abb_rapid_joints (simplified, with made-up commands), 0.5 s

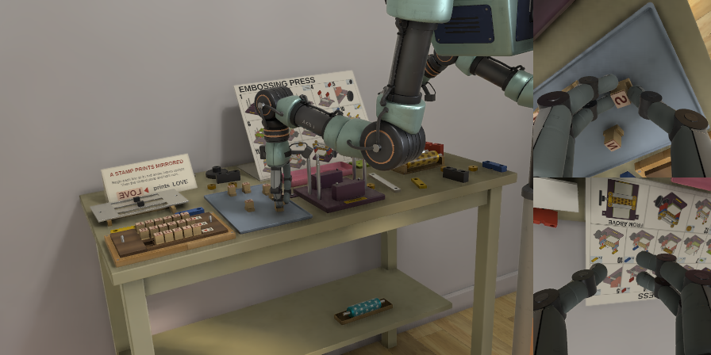R joints -25 2 140 0 -61 -87, 454 -243 205, 82 -1 -58, 2 100 1, 29, tips 0 -24 146, 12 22 147, -12 22 147. L joints 5 1 100 1 -105 -59, 442 242 39, 0 0 -100, -52 85 0, 10, tips 0 14 146, 12 -12 146, -12 -15 147. Torso joints 837. Base. Camera -429 1104 479, 69 -65 -30, -70 -71 -7
T_ROB_R: MoveAbsJ [-24.7,1.7,140.0,-0.2,-60.6,-87.0], v10, fine, tool0;
T_ROB_R: g_MoveTo 28.7;
T_ROB_R: Set_thumb [0.0,-23.9,145.5];
T_ROB_R: Set_index [11.5,21.9,146.8];
T_ROB_R: Set_middle [-11.5,21.9,146.8];
T_ROB_L: MoveAbsJ [4.9,0.7,100.4,0.6,-105.1,-58.6], v10, fine, tool0;
T_ROB_L: g_MoveTo 10.5;
T_ROB_L: Set_thumb [0.0,14.2,145.7];
T_ROB_L: Set_index [11.5,-12.2,146.3];
T_ROB_L: Set_middle [-11.5,-14.5,146.7];
Set_torso [836.8];
Set_base [0.0,0.0,0.0];

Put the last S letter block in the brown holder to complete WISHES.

T_ROB_R: MoveAbsJ [-24.6,1.4,140.0,-0.3,-60.6,-87.3], v10, fine, tool0;
T_ROB_R: g_MoveTo 28.8;
T_ROB_R: Set_thumb [0.0,-23.7,145.8];
T_ROB_R: Set_index [11.5,22.2,146.9];
T_ROB_R: Set_middle [-11.5,22.2,146.9];
T_ROB_L: MoveAbsJ [7.9,7.9,105.3,8.6,-112.2,-38.8], v150, fine, tool0;
T_ROB_L: g_MoveTo 0.0;
T_ROB_L: Set_thumb [0.0,6.2,141.7];
T_ROB_L: Set_index [11.5,-7.2,144.3];
T_ROB_L: Set_middle [-11.5,-6.6,143.5];
Set_base [0.2,0.0,0.0];
